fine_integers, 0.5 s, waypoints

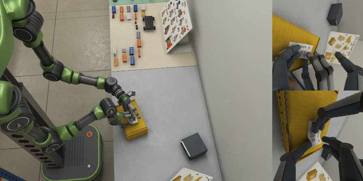R 519 -49 916, 69 13 -71, 59 47 66, 26, tips 0 -24 146, 12 19 147, -12 20 147. L 543 -31 941, 45 -67 -59, 39 -45 80, 94, tips 0 56 145, 12 -54 147, -12 -55 147. Base. Camera 544 -686 2419, 1 49 -87, 100 -7 -3
51852,-4901,91597,12076,21477,6572,2603,0,-2357,14589,1152,1943,14651,-1151,1968,14659,54296,-3142,94132,20957,7273,2917,9390,0,5641,14510,1151,-5370,14710,-1152,-5548,14689,0,0,0

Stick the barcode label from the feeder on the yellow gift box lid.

50140,-9359,92990,12082,21479,6552,2734,0,-2232,14521,1151,2244,14651,-1152,2268,14659,54433,-3740,93859,20960,7264,2934,10008,0,5616,14513,1151,-6222,14609,-1151,-5770,14577,-47,13,0
